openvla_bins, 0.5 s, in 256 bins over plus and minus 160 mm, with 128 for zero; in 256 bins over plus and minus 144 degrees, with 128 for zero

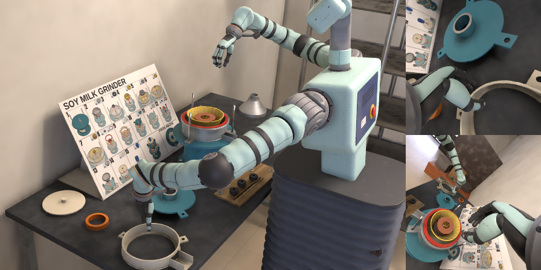R 72 -266 1802, -17 92 34, -65 16 -74, 22, tips 13 22 104, 18 57 106, 3 56 105. L -171 285 1499, 6 100 5, 22 4 -97, 35, tips 13 -16 104, 17 -63 106, 3 -63 105. Base. Camera 978, 5 -89 -46

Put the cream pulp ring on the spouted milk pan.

128 128 128 128 128 128 71 128 128 128 128 128 128 128 128 128 128 128 128 128 128 128 52 128 122 128 128 137 128 128 135 128 128 128 128
